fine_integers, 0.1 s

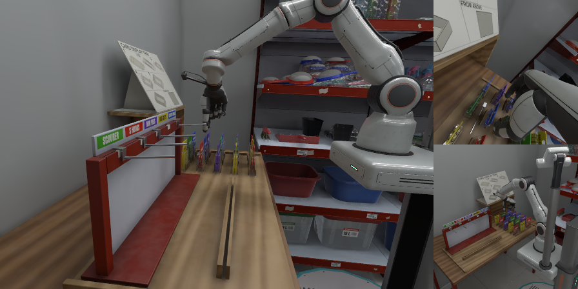R 685 -226 180, 6 0 -100, 1 -100 0, 48, tips 21 19 177, 21 114 178, 9 62 106, -14 57 94, -30 55 85. Base. Camera 540 823 356, 9 -97 -24, -99 -10 4
68539,-22608,18039,-31379,-165,-970,4804,2130,1893,17657,2119,11422,17823,911,6232,10579,-1420,5707,9388,-3033,5525,8471,0,0,0

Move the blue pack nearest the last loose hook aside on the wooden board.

68727,-22670,17447,-31381,-168,-996,4825,2124,1836,17656,2122,11448,17825,910,6222,10579,-1427,5705,9400,-2961,5526,8449,-1,0,-1
